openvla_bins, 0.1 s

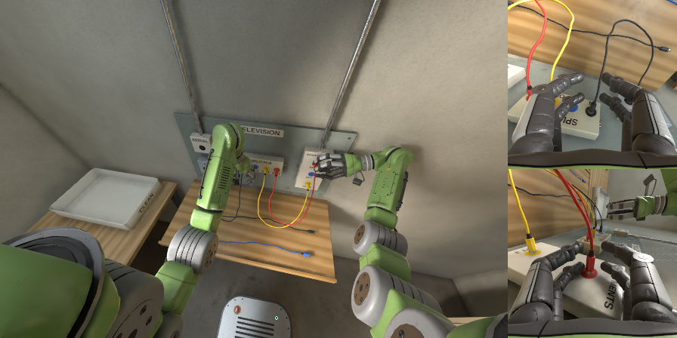R 256 -1 678, -91 13 39, -39 -57 -72, 25, tips 19 -20 147, 18 21 147, -18 21 147, -18 -21 147. L -46 40 700, 11 52 85, -99 8 8, 24, tips 18 20 146, 18 -20 146, -18 -20 146, -18 20 147. Base. Head 9 48. Camera 828, 0 -67 -74

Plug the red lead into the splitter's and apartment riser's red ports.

134 128 124 132 134 132 48 128 128 128 128 128 128 128 128 128 128 128 128 107 126 132 128 116 116 49 128 128 128 128 128 128 128 128 128 128 128 128 128 128 128 128 128
